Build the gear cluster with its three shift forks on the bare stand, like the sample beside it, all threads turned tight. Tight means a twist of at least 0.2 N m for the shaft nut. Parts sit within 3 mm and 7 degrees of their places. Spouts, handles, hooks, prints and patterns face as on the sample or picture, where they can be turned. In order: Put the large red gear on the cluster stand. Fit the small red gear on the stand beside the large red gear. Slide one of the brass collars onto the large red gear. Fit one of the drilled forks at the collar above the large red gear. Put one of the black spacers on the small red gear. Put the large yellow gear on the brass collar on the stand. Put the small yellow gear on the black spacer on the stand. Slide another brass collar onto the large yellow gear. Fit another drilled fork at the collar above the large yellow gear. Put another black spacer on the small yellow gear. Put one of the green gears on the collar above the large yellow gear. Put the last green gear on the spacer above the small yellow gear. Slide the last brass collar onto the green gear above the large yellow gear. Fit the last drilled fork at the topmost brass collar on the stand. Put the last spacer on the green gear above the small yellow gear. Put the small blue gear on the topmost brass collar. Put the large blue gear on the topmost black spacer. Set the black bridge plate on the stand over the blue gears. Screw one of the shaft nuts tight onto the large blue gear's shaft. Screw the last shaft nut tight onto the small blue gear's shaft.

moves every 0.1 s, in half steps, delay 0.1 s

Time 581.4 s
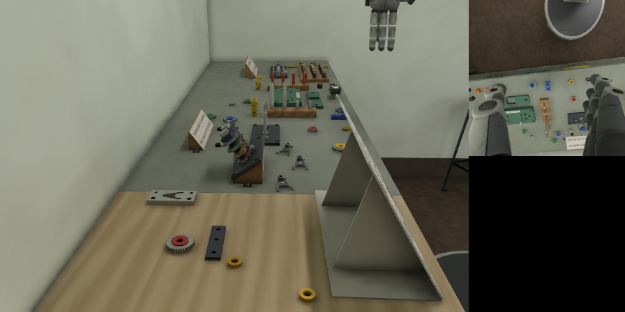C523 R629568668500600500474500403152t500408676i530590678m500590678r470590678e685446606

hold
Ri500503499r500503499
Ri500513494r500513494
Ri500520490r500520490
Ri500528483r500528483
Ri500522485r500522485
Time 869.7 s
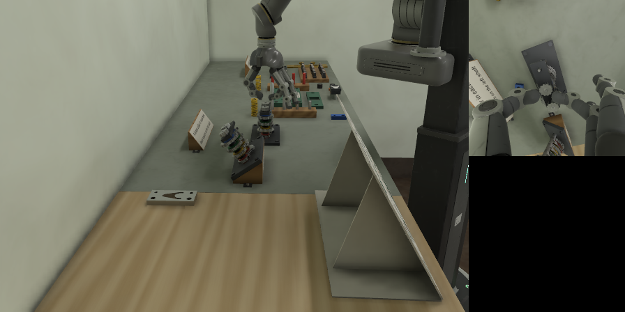C523 R524605630500600500589500454023t500474659i530595676m500521661r470595676e569479562

R532440537500504500500t500493499i500520488m500510499r500520489
R552460561499506498500i500516490r500518488
R562476575499506498500i500514490r500514489
R563482578500506500500i500511492r500510492
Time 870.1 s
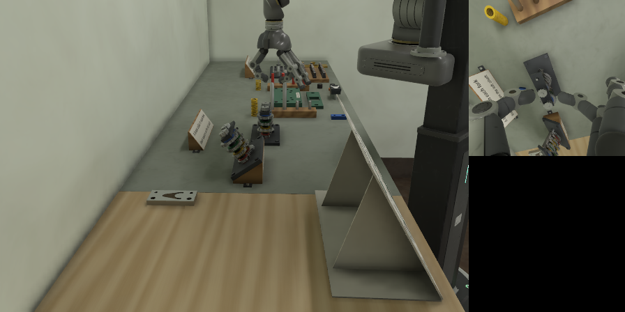C523 R533594641500600500587500451039t500467658i530617664m500530660r470618663e573471569

R565486578500508500500
R564486576499508498500i500503497r500503497
R562486577501506497500i500502498r500502499
R564486576502506499500
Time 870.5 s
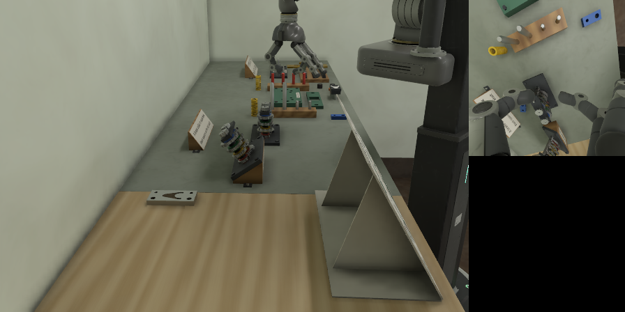C523 R548591658500600499584500446040t500467658i530624658m500530660r470624657e571466581

R564484576502508499500
R565484578502508499500
R565486578500508500500
R562486577500508500500
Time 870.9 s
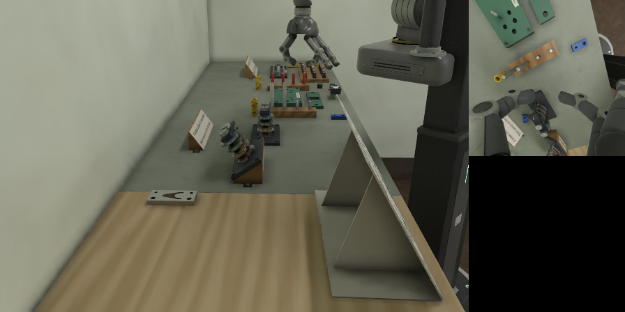C523 R562588675499600499581500442040t500467658i530624657m500530660r470625657e571463594

R562486575501508497500
R560486571501508497500
R552488561500506500500
R542490552500504500500
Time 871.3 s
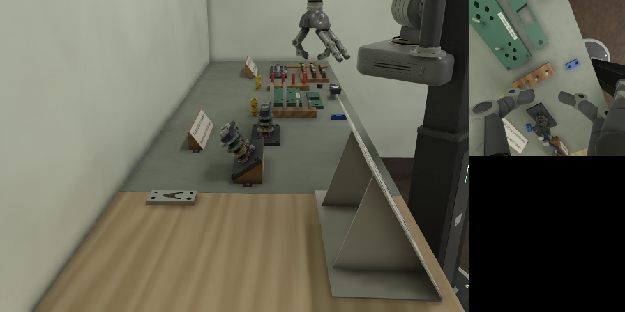C523 R575585691500600499578500437040t500467658i530624657m500530660r470625657e570462608

R529494536502502499500
R516496519502502499500
R507498508
hold
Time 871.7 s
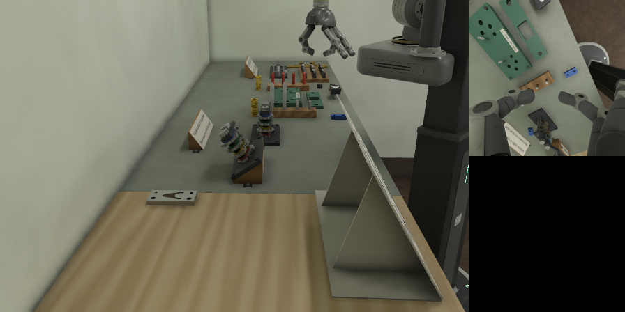C523 R580584696500600500577500436040t500467658i530624657m500530660r470625657e571462613

R500500500
hold
hold
hold
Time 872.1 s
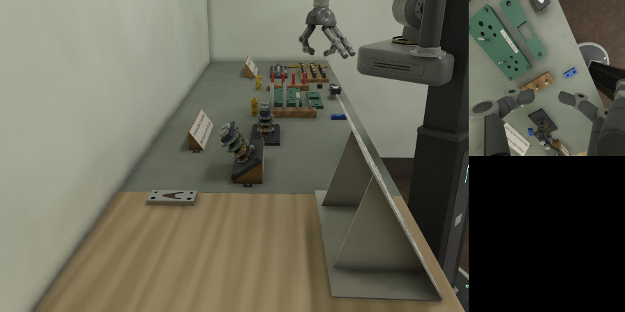C523 R580584696500600500577500436040t500467658i530624657m500530660r470625657e570463613

hold
hold
hold
hold
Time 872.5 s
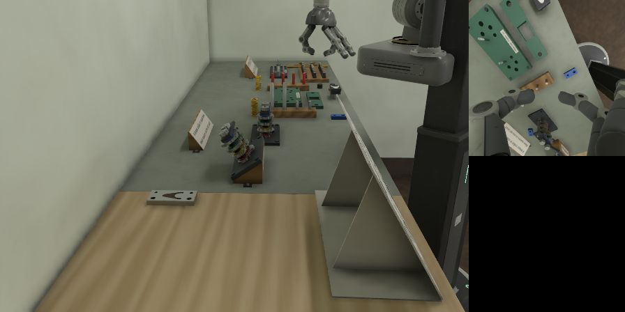C523 R580584696500600500577500436040t500467658i530624657m500530660r470625657e570463613

hold
hold
hold
hold
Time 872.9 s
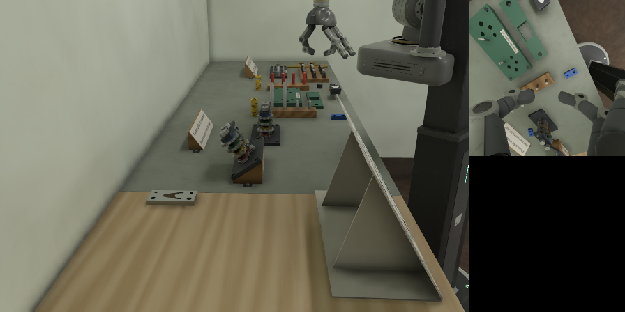C523 R580584696500600500577500436040t500467658i530624657m500530660r470625657e570463613

done
